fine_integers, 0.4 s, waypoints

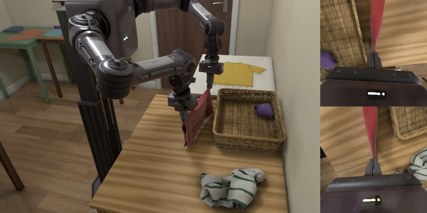R 405 -135 174, 3 14 -99, 98 -20 0, 2. L 466 164 175, -3 -14 -99, -98 19 0, 2. Base. Camera 620 -1000 820, -29 79 -54, 95 30 -8
40518,-13462,17405,-23610,-19284,-1675,195,46640,16350,17536,19229,-23394,1374,196,0,0,0

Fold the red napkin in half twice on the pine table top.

37195,-12818,15896,-23708,-19420,-1888,0,43207,17060,15963,19287,-23491,1706,0,-3,-1,0
